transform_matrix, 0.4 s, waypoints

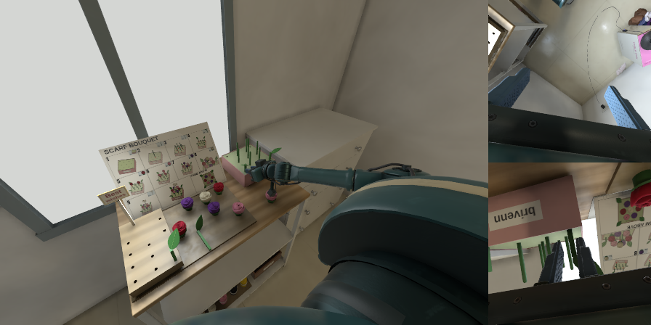R 563 -416 110, 86 2 -51, -2 100 -1, 20. L 268 337 359, 0 -1 -100, -47 88 -1, 110. Base. Head -36 37. Camera 100 -50 596, 65 -46 -60, -58 -81 0
right matrix: -0.511 -0.024 0.859 0.563 -0.019 1.000 0.017 -0.416 -0.860 -0.007 -0.511 0.110; gripper: 0.020
left matrix: -0.880 -0.475 -0.003 0.268 -0.475 0.880 -0.008 0.337 0.006 -0.005 -1.000 0.359; gripper: 0.110
base: 0.000 0.000 0.000
head: -0.621 0.647

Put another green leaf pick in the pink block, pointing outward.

right matrix: -0.510 -0.024 0.860 0.542 -0.019 1.000 0.017 -0.419 -0.860 -0.007 -0.510 0.179
